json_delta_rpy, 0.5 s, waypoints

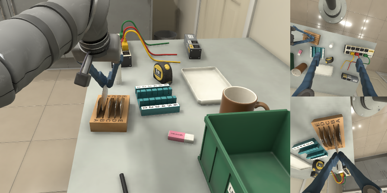R 518 -80 90, 18 47 -87, -94 34 0, 0. L 579 110 296, 0 0 -100, 18 98 0, 124. Camera 425 -655 412, 28 79 -54, 94 -33 1

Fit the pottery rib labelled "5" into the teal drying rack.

{"right": {"position": {"x": 98.1, "y": 12.8, "z": 32.1}, "rotation": {"roll": -0.1, "pitch": 0.1, "yaw": 6.4}}, "left": {"position": {"x": 0.1, "y": 0.1, "z": -0.1}}}
